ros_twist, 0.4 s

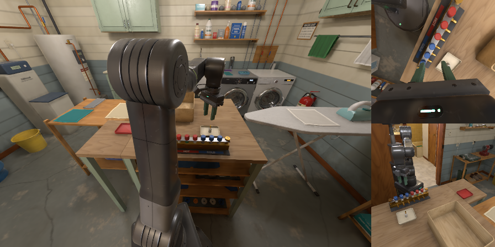R 373 -329 1082, 0 1 -100, 98 21 0, 42. Base. Camera -87 -32 1415, 76 -28 -58, -35 -94 0

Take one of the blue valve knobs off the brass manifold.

twist: {linear: {x: -0.079, y: -0.153, z: -0.080}, angular: {x: 0.01, y: -0.01, z: -0.98}}
gripper: {position: 0.042}
cmd_vel: {linear: {x: 0.000, y: 0.000}, angular: {z: 0.000}}
